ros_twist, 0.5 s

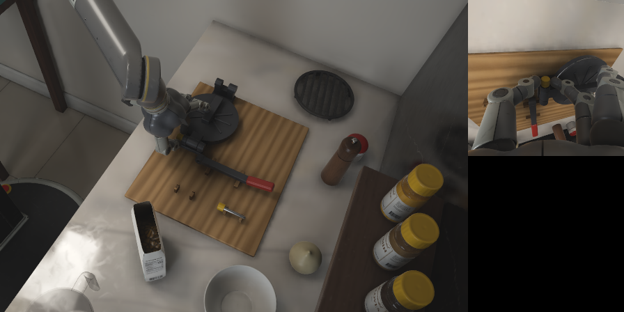R 485 337 50, 16 29 -94, -7 96 28, 17, tips 0 -22 176, 30 104 173, 0 18 178, -30 95 176. Camera 787 -196 962, -14 51 -85, 88 45 12

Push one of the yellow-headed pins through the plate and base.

twist: {linear: {x: 0.000, y: 0.000, z: 0.000}, angular: {x: 0.00, y: 0.00, z: 0.00}}
gripper: {position: 0.027}
thumb: {thumb_x: 0.000, thumb_y: -0.005, thumb_z: 0.000}
index: {index_x: 0.000, index_y: 0.037, index_z: -0.029}
middle: {middle_x: 0.000, middle_y: 0.007, middle_z: 0.001}
ring: {ring_x: 0.000, ring_y: 0.053, ring_z: -0.034}
